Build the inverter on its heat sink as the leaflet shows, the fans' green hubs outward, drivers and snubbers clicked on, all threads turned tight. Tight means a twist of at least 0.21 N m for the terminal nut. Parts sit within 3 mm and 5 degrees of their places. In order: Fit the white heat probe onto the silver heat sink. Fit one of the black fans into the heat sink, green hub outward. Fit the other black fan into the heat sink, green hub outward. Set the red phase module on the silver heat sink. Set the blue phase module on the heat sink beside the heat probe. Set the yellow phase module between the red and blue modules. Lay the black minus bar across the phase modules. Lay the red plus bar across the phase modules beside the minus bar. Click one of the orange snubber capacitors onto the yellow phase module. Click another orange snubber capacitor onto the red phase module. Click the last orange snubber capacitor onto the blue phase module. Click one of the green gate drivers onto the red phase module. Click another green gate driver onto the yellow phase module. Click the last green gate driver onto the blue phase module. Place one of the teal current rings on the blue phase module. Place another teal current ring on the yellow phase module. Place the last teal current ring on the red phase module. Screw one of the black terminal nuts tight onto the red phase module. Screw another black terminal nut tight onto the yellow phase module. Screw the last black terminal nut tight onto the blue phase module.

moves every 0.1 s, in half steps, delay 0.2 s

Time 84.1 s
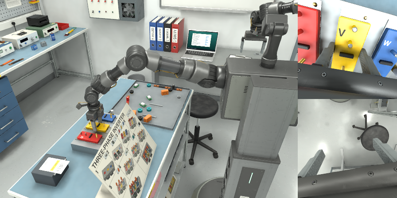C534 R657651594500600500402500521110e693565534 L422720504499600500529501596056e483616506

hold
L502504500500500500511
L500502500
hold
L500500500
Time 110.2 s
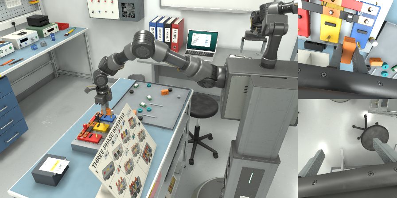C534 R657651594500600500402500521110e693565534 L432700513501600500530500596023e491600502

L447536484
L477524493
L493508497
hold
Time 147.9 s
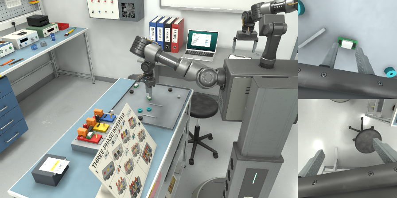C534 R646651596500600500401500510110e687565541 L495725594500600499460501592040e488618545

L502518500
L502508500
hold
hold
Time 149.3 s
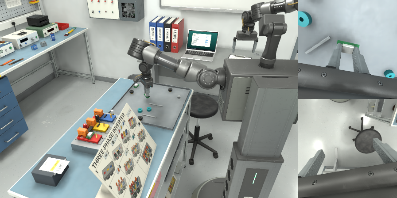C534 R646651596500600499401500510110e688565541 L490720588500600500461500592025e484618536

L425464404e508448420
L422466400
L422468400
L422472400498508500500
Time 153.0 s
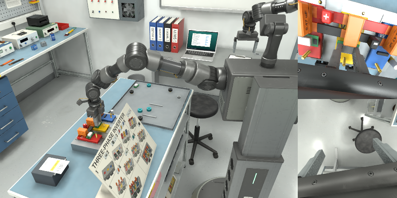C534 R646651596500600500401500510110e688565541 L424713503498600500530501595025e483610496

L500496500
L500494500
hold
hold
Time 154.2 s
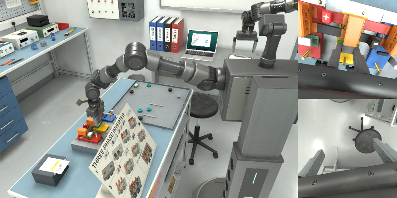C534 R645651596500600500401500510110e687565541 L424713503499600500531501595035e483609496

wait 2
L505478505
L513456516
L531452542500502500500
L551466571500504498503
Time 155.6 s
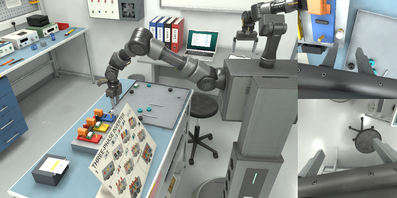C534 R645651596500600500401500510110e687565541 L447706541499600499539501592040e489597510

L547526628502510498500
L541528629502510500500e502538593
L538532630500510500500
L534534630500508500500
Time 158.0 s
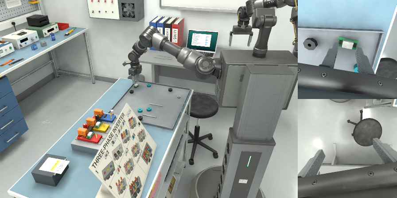C534 R649651627500600499401500510110e691565570 L470723639499600499553501585040e499618590

hold
hold
hold
hold
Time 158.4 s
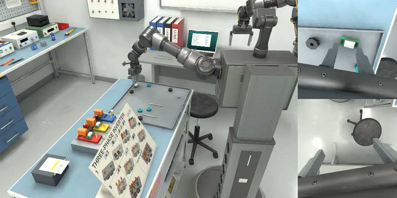C534 R648650625500600500401500510110e691565570 L470723637499600500552501585040e499618589

hold
hold
hold
L500514502
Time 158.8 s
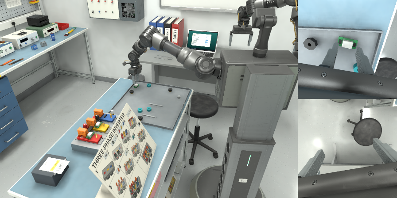C534 R649651626500600500401500510110e691565570 L470723638499600499553501585040e499619590

L500528500500498500500
L500534498
L500528500500498500460
L500518500
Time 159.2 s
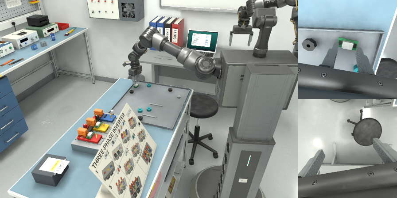C534 R649651626500600500401500510110e691565570 L470727638500600499552501585040e499621591

hold
hold
hold
hold
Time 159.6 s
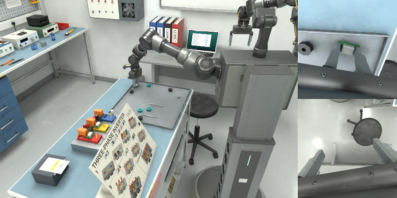C534 R649651626500600500401500510110e691565570 L470730638499600499551501586026e499623591

L500500500
hold
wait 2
L499478494
L495456482
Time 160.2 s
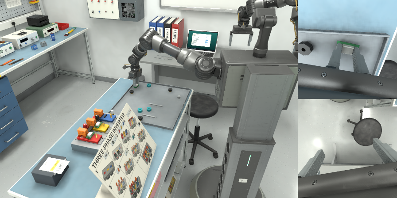C534 R649651626500600500401500510110e691565570 L470730638499600499551501586025e499623591

L485444456500498500500
L475448425500496500500
L465454400500496500500
L461460387500494500500
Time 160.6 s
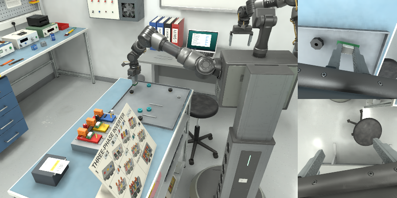C534 R649651626500600499401500510110e691565570 L468721632499600500551501586025e497618586

L460464381498492500500
L460466381498492498500
L458468379498492500500
L458470379498492500500e502460421
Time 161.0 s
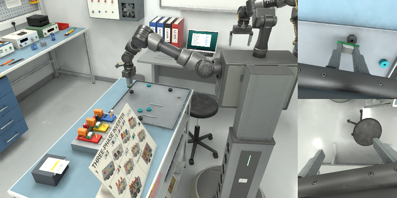C534 R648651625500600500401500510110e691565570 L460713609499600500547500588025e490610565

L455472375498492500500
L455474375498490500500
L457478377498490500500
L457478377498492500500
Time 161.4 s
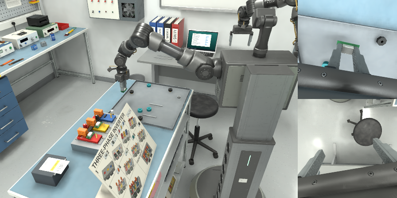C534 R649651626500600500401500511110e691565570 L451708584500600500542500591025e490603548

L457480377500492500500
L458480379500492500500
L457482377500492500500
L456482379498492500500
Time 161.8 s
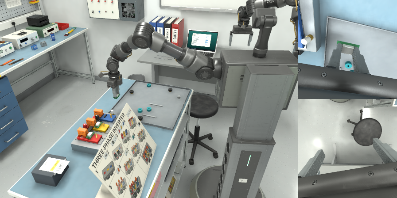C534 R649651626500600500401500510110e691565570 L443704559500600500536500593025e492598534

L458492383498492500500
L462502392
L469510416500496502500
L479512440
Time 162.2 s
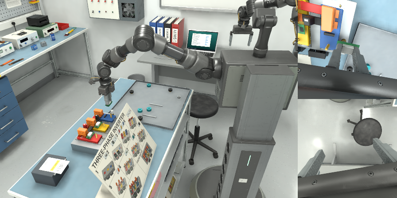C534 R649651625500600500401500510110e691565570 L434701535500600499531501595025e492598524

L490508471
L499502490
hold
hold
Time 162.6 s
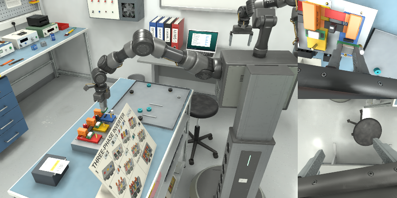C534 R649651625500600500401500510110e691565570 L430703524499600500530501595025e491602519

L500498500
L500506500
L500520502
L501532504
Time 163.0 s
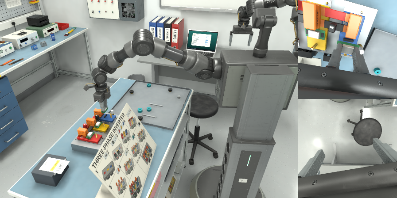C534 R649651625500600500401500510110e691565570 L430703524499600499530501596025e491602519

L499534504500498500500
L498532502
L500526502
L502520500
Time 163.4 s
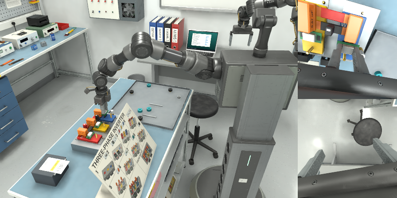C534 R649651626500600500401500510110e691565570 L430710525500600499529501596025e489606519

L502520500
L502522500
L500524500
L500528500
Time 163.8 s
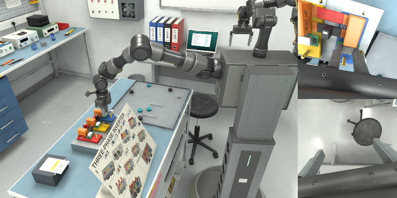C534 R649651625500600500401500510110e691565570 L430713525499600499529501596025e488608519

hold
hold
hold
L502512500
L502498500
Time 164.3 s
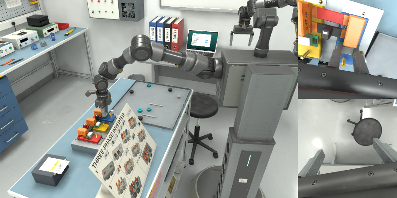C534 R650651625500600500401500511110e691565570 L430714525498600500529501596025e488609519

L502494500
L502492500
hold
hold
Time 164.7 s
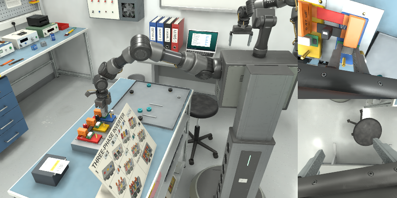C534 R648651625500600500401500510110e691565570 L430713525499600500529501596025e488608519

hold
L502494500
hold
hold
L502496500500500500512
L502500500
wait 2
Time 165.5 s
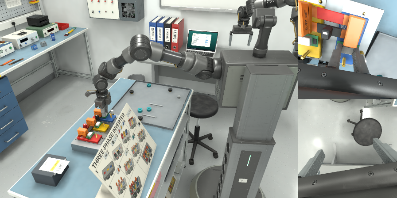C534 R648651625500600500401500510110e691565570 L430713525499600500529501596025e488608519

hold
hold
hold
hold
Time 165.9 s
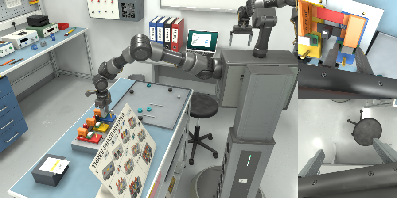C534 R649651626500600500401500510110e691565570 L430713525499600500529501596037e488608519

L503478504
L508460513
L521458535
L535470559500500500508
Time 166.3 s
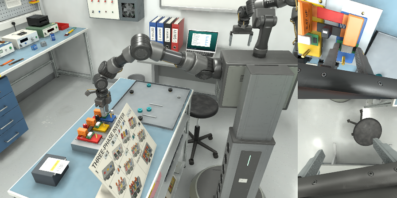C534 R649651625500600500401500510110e691565570 L430711525499600499529501596037e488607519

L549484586
L558492603
L563500612
L565502614
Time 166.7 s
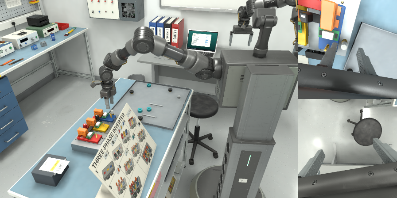C534 R649651625500600500401500510110e691565570 L440706542499600499529501596045e492599523

L565504614
L565506612500498498500
L563510612
L563512612
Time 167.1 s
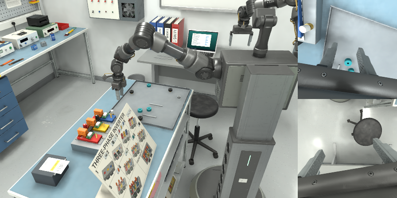C534 R649651625500600500401500510110e691565570 L451706562499600499529501596045e493597529

L563516612
L563516610
L565520610
L563522610
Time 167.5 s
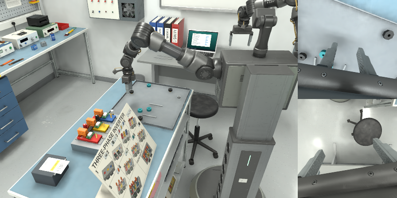C534 R649651626500600500401500510110e691565570 L464709585500600499528501596045e491600540

L563524612
L563524610502498500500
L561526610
L561528608
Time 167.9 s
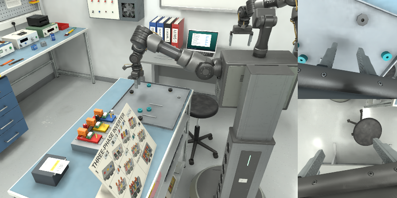C534 R649651625500600500401500510110e691565570 L477713608500600499528501596045e489608555

L560530606
L555528597
L544522576
L532516554502500500500
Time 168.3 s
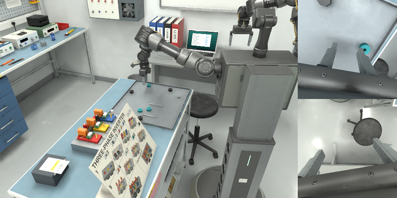C534 R649651626500600500401500510110e691565570 L489720629500600498527502596045e493614576

L517506530
hold
hold
hold
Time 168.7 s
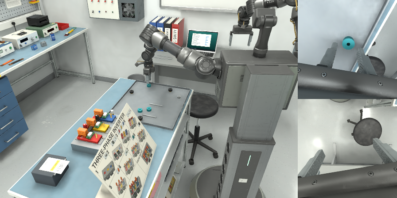C534 R649651626500600500401500510110e691565570 L495723639500600499526501596045e499616588

hold
L500518500
L500534500
L500542500
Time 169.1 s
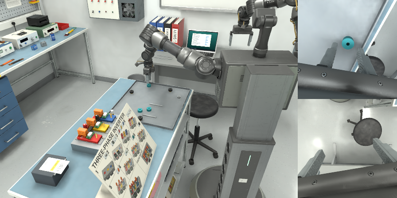C534 R649651626500600500401500510110e691565570 L494723639500600499527501596045e499616588

L500534502500500500460
L500522500500500500460
L500508500500500500460
hold
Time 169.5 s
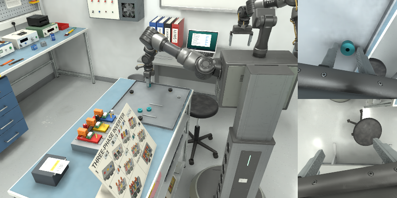C534 R649651626500600500401500510110e691565570 L494731639500600499527501596034e500620590

hold
hold
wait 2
L497480492
L491456481
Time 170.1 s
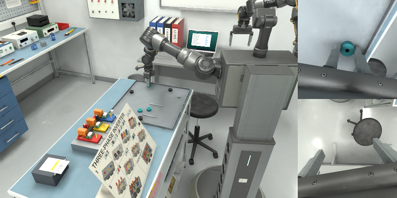C534 R649651625500600500401500510110e691565570 L494731639500600499527501596031e500621591

L477444453
L462448421
L452456396e454474392
L447462387500502500500e468462394
